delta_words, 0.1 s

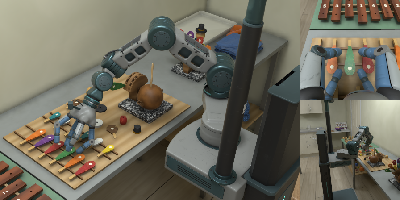R -235 1061 1261, -42 75 -52, -21 47 86, 66, tips 0 -42 158, 43 0 157, 0 43 158, -43 0 158. Base. Camera 1114, 3 56 83, 100 -6 0

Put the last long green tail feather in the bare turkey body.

R down 10 away 1 tipaway 0 close 8t500506500i495500500m500495500r506500500
